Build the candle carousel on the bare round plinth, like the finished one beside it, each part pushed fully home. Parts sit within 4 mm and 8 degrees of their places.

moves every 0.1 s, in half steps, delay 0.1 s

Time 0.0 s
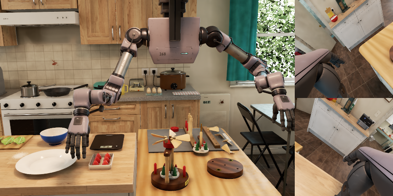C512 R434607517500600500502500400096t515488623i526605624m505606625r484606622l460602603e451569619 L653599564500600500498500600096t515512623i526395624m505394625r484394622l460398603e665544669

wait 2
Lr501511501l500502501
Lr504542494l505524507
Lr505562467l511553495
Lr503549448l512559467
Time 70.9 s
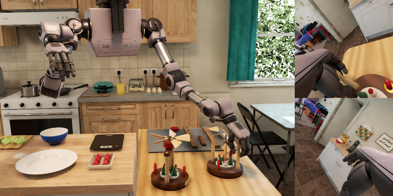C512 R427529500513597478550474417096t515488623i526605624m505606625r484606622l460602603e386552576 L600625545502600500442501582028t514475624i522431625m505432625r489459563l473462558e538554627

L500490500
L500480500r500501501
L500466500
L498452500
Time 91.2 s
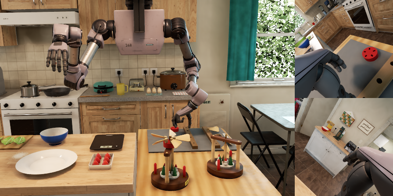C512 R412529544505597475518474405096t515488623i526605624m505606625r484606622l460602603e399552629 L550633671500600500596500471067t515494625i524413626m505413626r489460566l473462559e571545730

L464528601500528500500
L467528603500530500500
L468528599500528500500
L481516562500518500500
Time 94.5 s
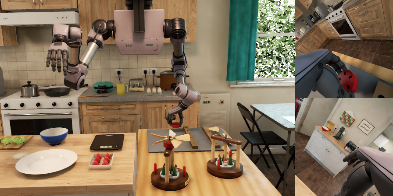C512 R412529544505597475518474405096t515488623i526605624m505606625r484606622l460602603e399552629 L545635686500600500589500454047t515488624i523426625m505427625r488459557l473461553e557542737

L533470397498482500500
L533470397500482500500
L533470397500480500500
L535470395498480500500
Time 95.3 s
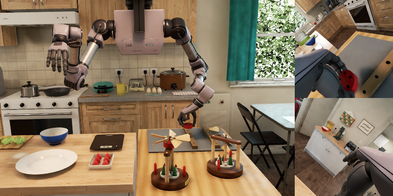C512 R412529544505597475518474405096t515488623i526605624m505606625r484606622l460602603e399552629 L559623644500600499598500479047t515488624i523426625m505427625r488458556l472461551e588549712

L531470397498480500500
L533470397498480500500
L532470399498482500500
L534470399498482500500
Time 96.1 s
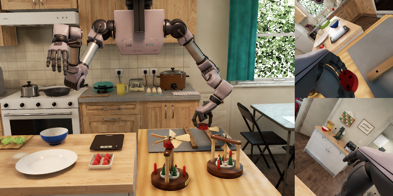C512 R412529544505597475518474405096t515488623i526605624m505606625r484606622l460602603e399552629 L573610601499600497600501506047t515488624i523426625m505427625r488458556l472461551e597553680

L533470397498480498500
L531470397500482498500
L531470395498482500500
L532470399498482500500
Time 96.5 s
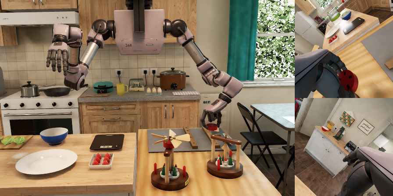C512 R412529544505597475518474405096t515488623i526605624m505606625r484606622l460602603e399552629 L580604579500600497598501520047t515488624i523426625m505427625r488458556l472461551e593555662

L534470399498482498500
L532470399498482498500
L528476405498482498500
L521496436500488498500
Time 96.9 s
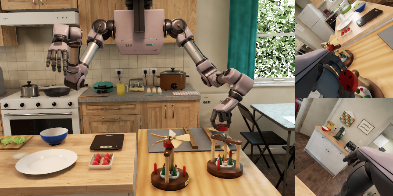C512 R412529544505597475518474405096t515488623i526605624m505606625r484606622l460602603e399552629 L586598559500600496595501532047t515488624i523426625m505427625r488458556l472461551e589552642

L510518471500494498500
L502522496
L500510500
hold
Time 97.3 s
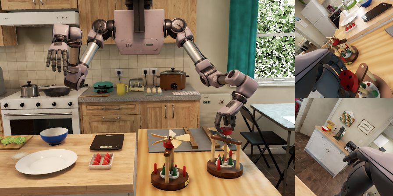C512 R412529544505597475519474405096t515488623i526605624m505606625r484606622l460602603e399552629 L587601555501600496594500535047t515488624i523426625m505427625r488458556l472461551e586551638

hold
L500502500498500500500
L502504498496502500500
L502506500
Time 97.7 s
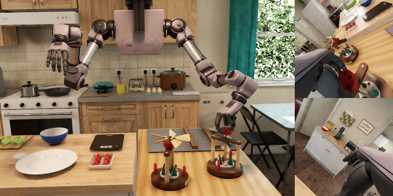C512 R412529544505597475519474405096t515488623i526605624m505606625r484606622l460602603e399552629 L588601555501600495594501534047t515488624i523426625m505427625r488458556l472461551e586551639

L500506500
L500506500
L500508500
L500508500
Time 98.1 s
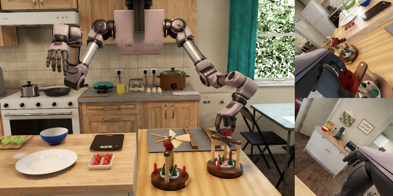C512 R412529544505597475518474405096t515488623i526605624m505606625r484606622l460602603e399552629 L588602555501600494594501534047t515488624i523426625m505427625r488458556l472461551e586551638

L500508500
hold
hold
hold
L500504500
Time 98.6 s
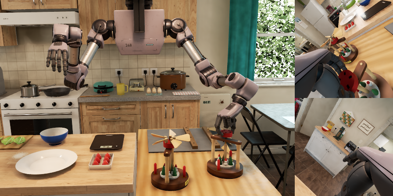C512 R412529544505597475519474405096t515488623i526605624m505606625r484606622l460602603e399552629 L588604555501600494594501534047t515488624i523426625m505427625r488458556l472461551e586552638

L500510500
L498514502
L498512502
L500508502
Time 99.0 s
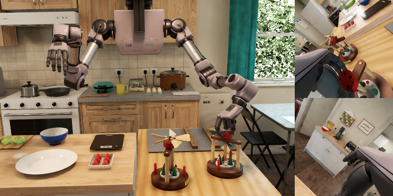C512 R412529544505597475519474405096t515488623i526605624m505606625r484606622l460602603e399552629 L588606555501600494594501534047t515488624i523426625m505427625r488458556l472461551e585552638

hold
L500502500
hold
Lt502484498i500507499m500508498r500499500l500499500
Lt501495500i500502500m500503500r500499500
Lt500501500i500499500m500499500r500501500l500501500
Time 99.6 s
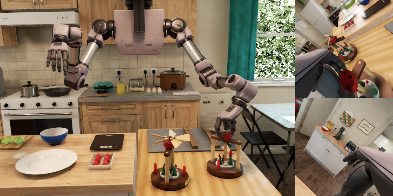C512 R412529544505597475518474405096t515488623i526605624m505606625r484606622l460602603e399552629 L588606555501600494594501534048t515489624i523426625m505426625r488457556l472460551e585552638

Lr500501500l500501500
Li500499500m500499500
Lt500501500i500499500m500499500
Lt500503500i500497500m500497500
Lt500506500i501492500m500491500r500501503l500501502
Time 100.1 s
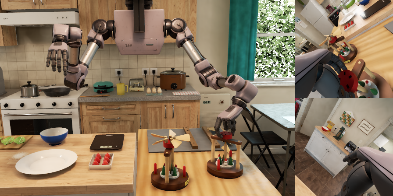C512 R412529544505597475518474405096t515488623i526605624m505606625r484606622l460602603e399552629 L588606555501600494594501534052t515491624i523424625m505424626r488458556l472461551e585552638

Lt500505500i501491500m500490500r500501505l500501504
Lt500501500r500502506l500501505
Lt500498500r500501506l500501505
L500492500t500497500r500500505l500500504
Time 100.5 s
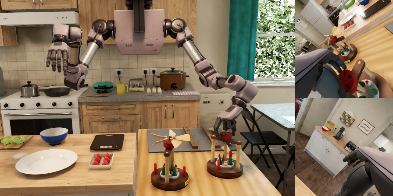C512 R412529544505597475518474405096t515488623i526605624m505606625r484606622l460602603e399552629 L588606555501600494594501534066t515495624i524415625m505414626r489460561l473462556e585552638

L500482500l500500503
L502468502r500500502
L502460502
L502470500
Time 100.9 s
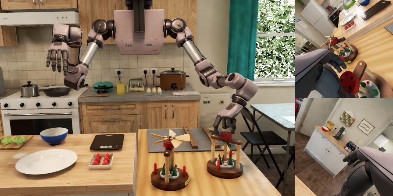C512 R412529544505597475519474405096t515488623i526605624m505606625r484606622l460602603e399552629 L588602555501600494594501534064t515493624i524414625m505414625r489460566l473462559e587551639

hold
L498500500
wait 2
Lt500502500i500497501m500505498
Lt500508500i501491501m500522490
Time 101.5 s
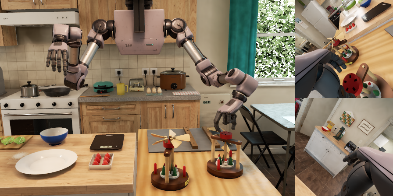C512 R412529544505597475518474405096t515488623i526605624m505606625r484606622l460602603e399552629 L588599555501600494594501534064t515493624i524414625m505414625r489460566l473462559e587551639

Lt500515500i501486500m500535472
Lt500516499i501486499m500534461
Lt501511498i501491498m500518463
hold
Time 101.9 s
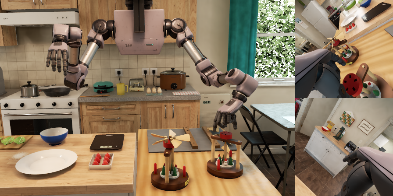C512 R412529544505597475518474405096t515488623i526605624m505606625r484606622l460602603e399552629 L588599555501600494594501534068t515509624i526397625m505454590r489460566l473462559e587551639

hold
Lt500501500i500499500m500501497
hold
L500500502500498500500t500494501i500504501m500500499
L496510524504488504500t500490501i499509501
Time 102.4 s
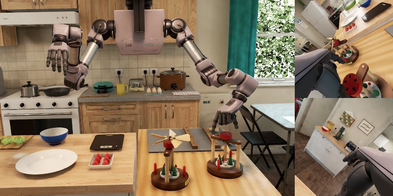C512 R412529544505597475518474405096t515488623i526605624m505606625r484606622l460602603e399552629 L588599555501600494594501534071t515512623i526395625m505457575r489460566l473462559e587551640

L493524555511476507500
L490534577515470509500t500495501i500505501
L489532579515468509500t500499500i500501500
L490530575515468509500
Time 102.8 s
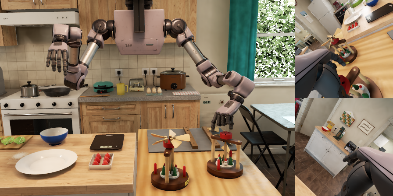C512 R412529544505597475519474405096t515488623i526605624m505606625r484606622l460602603e399552629 L586604567497600502587502549057t516502624i525404626m505456574r489460566l473462559e593554656

L492534577517466511500
L500534576515466511500
L506534576513466511500
L516536575513468513500
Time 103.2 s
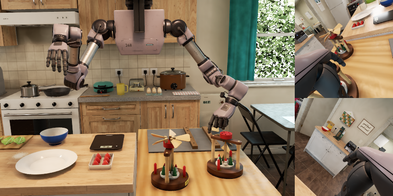C512 R412529544505597475519474405096t515488623i526605624m505606625r484606622l460602603e399552629 L585610583489599511572501569057t516502624i525404626m505456574r489460566l473462559e599552674

L526538574513468515500
L532538574511466515500
L534538573511466515500
L534538571509468515500
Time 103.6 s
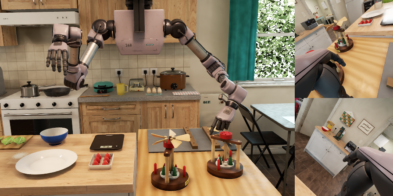C512 R412529544505597475519474405096t515488623i526605624m505606625r484606622l460602603e399552629 L589618599475596515554501584057t516502624i525404626m505456574r489460566l473462559e607543687

L536536569507468515500
L540538571507466517500
L546536564506468518500
L553534558506468518500
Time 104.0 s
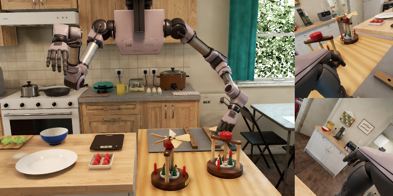C512 R412529544505597475519474405096t515488623i526605624m505606625r484606622l460602603e399552629 L597626613460591513532501595057t516502624i525404626m505456574r489460566l473462559e613534694

L561534553503468516500
L565534553504468518500
L566532551504468518500
L566532549504466518500
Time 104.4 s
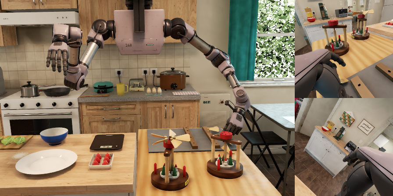C512 R412529544505597475519474405096t515488623i526605624m505606625r484606622l460602603e399552629 L609633624447585504509501600057t516502624i525404626m505456574r489460566l473462559e613534694

L564532549502468518500
L543524534501478512500
hold
hold
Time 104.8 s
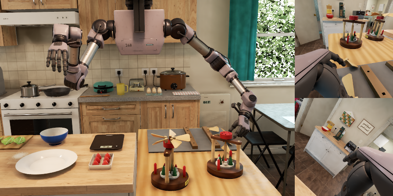C512 R412529544505597475518474405096t515488623i526605624m505606625r484606622l460602603e399552629 L619638632439579494490500600057t516502624i525404626m505456574r489460566l473462559e611538691

hold
L498514504
L494526504
L488534503500500502500
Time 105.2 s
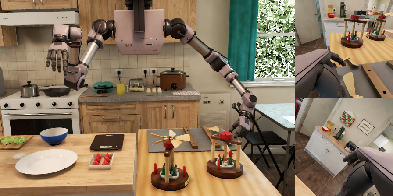C512 R412529544505597475518474405096t515488623i526605624m505606625r484606622l460602603e399552629 L619640632439579495490499600057t516502624i525404626m505456574r489460566l473462559e609540689

L488532501
L492526499
L494518499
L498510500
